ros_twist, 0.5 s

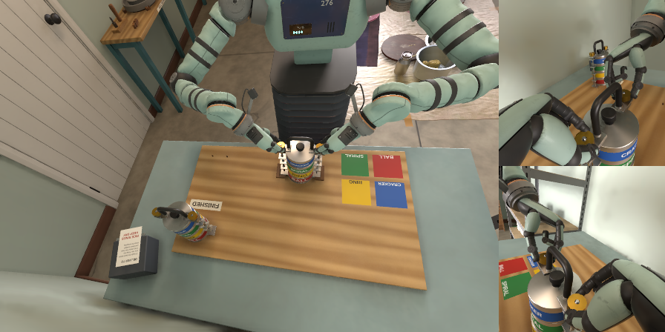R 451 -74 181, -32 47 -82, 83 55 0, 9, tips 13 26 104, 13 57 105, 6 38 54. L 451 38 182, -26 -51 -82, -89 46 0, 8, tips 12 -25 104, 14 -54 105, 6 -38 53. Base. Camera 835 16 775, -44 -25 -86, -17 97 -19

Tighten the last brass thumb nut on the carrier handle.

right_twist: {linear: {x: 0.000, y: 0.001, z: 0.000}, angular: {x: 0.00, y: 0.00, z: 0.00}}
right_gripper: {position: 0.000}
right_thumb: {thumb_x: 0.000, thumb_y: 0.004, thumb_z: -0.001}
right_index: {index_x: 0.000, index_y: -0.005, index_z: -0.001}
right_middle: {middle_x: 0.000, middle_y: 0.000, middle_z: 0.000}
left_twist: {linear: {x: -0.002, y: 0.000, z: -0.003}, angular: {x: 0.00, y: 0.01, z: 0.71}}
left_gripper: {position: 0.017}
left_thumb: {thumb_x: 0.002, thumb_y: 0.022, thumb_z: 0.003}
left_index: {index_x: -0.001, index_y: -0.022, index_z: 0.002}
left_middle: {middle_x: 0.000, middle_y: 0.001, middle_z: 0.004}
cmd_vel: {linear: {x: 0.000, y: 0.000}, angular: {z: 0.000}}
